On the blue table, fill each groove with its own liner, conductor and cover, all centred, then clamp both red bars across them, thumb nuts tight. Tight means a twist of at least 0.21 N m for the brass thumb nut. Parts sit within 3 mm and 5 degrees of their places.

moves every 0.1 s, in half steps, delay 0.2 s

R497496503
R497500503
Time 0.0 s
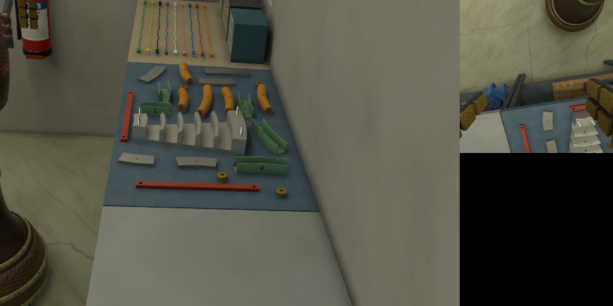C531 R384639608500600499503501600132e325510671

R499510503e505516496
R499526503e505532496
R497540503e505546496
R496550501e507550495
R496552501e506550493
R497548503e507548495
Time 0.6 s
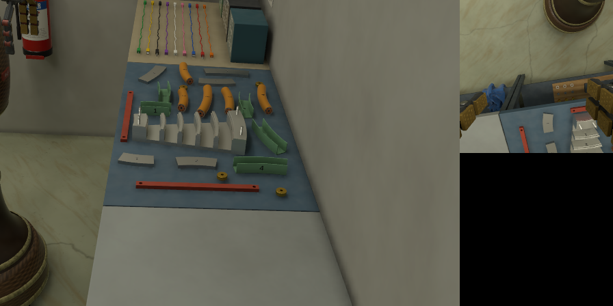C531 R384644609500600499503501600132e325515671

R499540503e504546499
R499538503e504546499
R499538503e504546499
R497538503e504546499
R496540501e503546497
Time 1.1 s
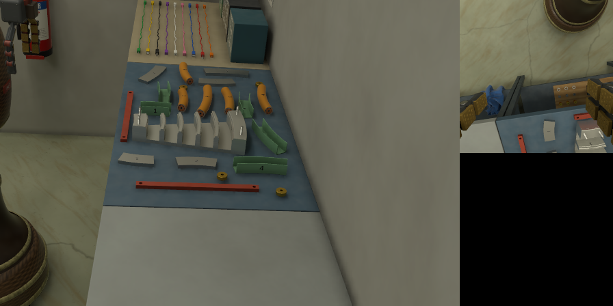C531 R384657608500600499503501600132e326527670

R496540501e503546497
R499540503e505546496
R499540503e504544499
R499532503e500542500
R497518503e499532503
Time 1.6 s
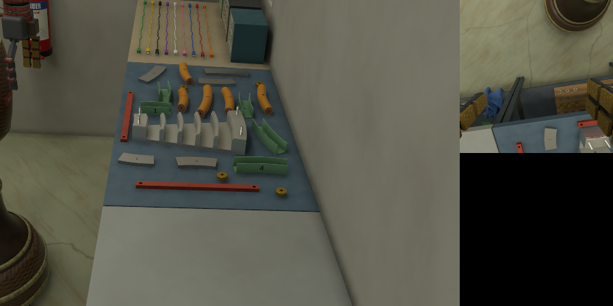C531 R384668608500600499503501600132e326538670

hold
hold
hold
R498500501
hold
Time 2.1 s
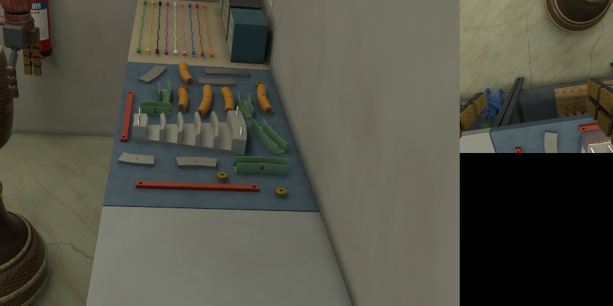C531 R384673609500600499503501600132e325544671

hold
B502499500
B507496500
B513493500
B519489500
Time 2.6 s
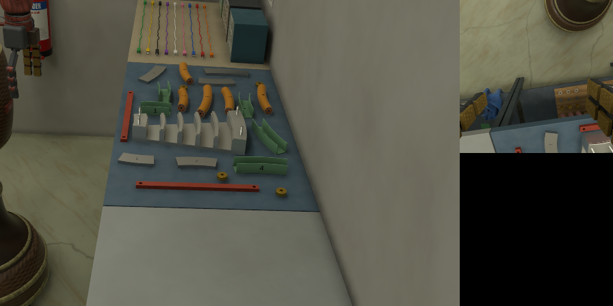C531 R384673608500600499503501600132e325544671

B524486500
B529483500
B534481500
B538479500
B541477499
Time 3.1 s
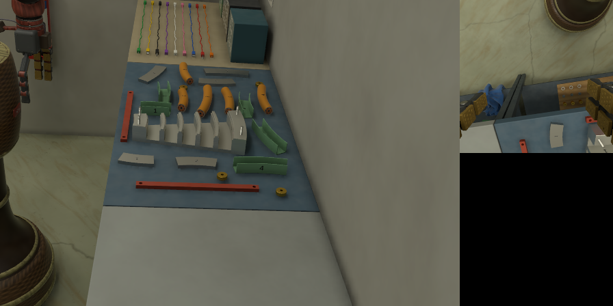C531 R394673602500600499503501600132e335544664

B544476499
B546475500
B547474500
B547473500
B547473500
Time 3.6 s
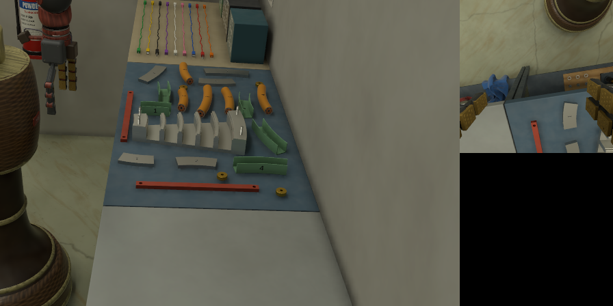C531 R417673588500600499503501600132e360544649

B546474500
B544476499
B541477499
B537479500
B533481500
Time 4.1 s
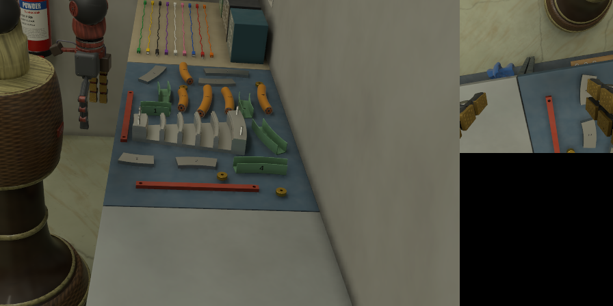C531 R437673576500600499503501600132e378544638

B529484500
B524487500
B519490500
B513493500
B507496500
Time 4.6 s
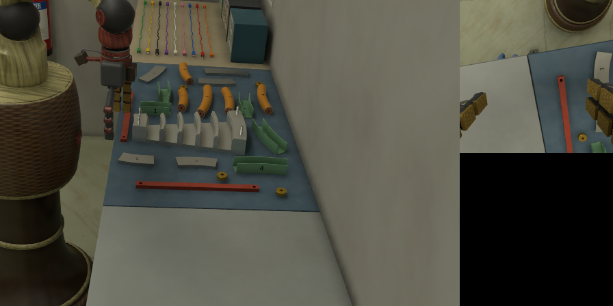C531 R453673566500600499503501600132e394544629

hold
hold
hold
hold
R503500503500504500460
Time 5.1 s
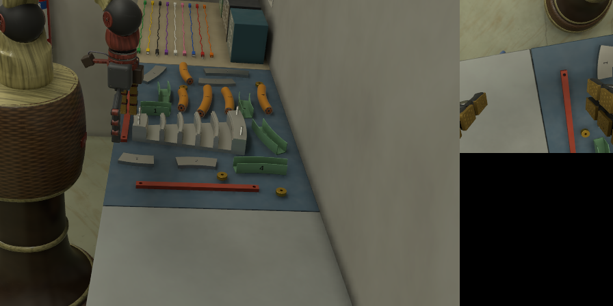C531 R456673564500600499503501600132e397544627

R521506518500520500460
R543514535500538500460
R563520549500556500500
R569522553500566500500
R568522551500572500500
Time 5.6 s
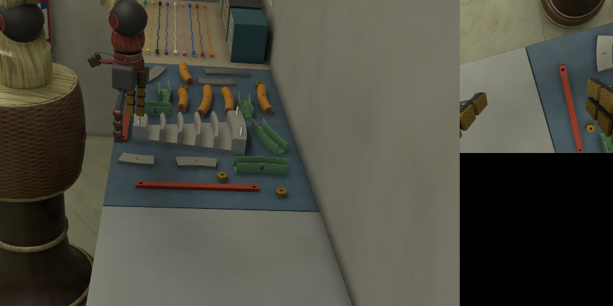C531 R461675567500600499517501599132e400545627

R565520548499572498460
R562518547499572498460
R560516546499572498460
R557516545501572497460
R555518546501572497461
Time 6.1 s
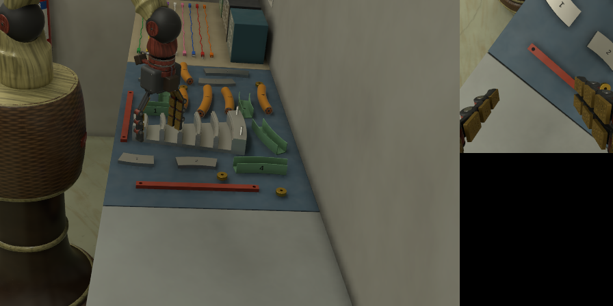C531 R478681579499600499571502570101e411548628

R557518543500572500500
R557518543500572500500
R557516543499572498500
R557516543499574498500
R557516545499574498500
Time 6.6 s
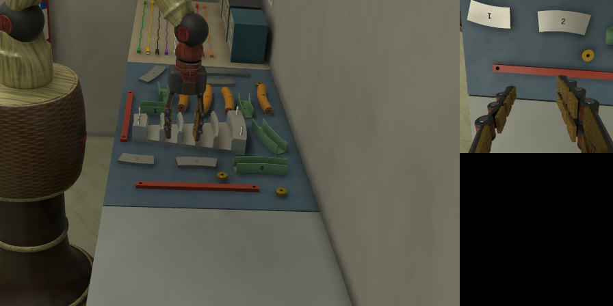C531 R494686590498600499599502514055e421553629

R557518545501572497500
R557520545501572497500
R560522546499574498500
R562524547499574498500
R565528548499572498500
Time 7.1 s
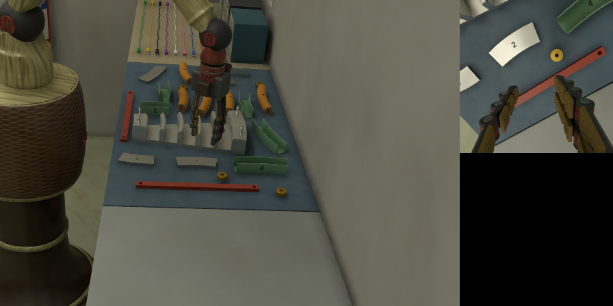C531 R509692601499600500587501452053e432559632

R568536550499572498500
R568546550499570498500
R560556546499550498500
R551562539501528497500
R531558527
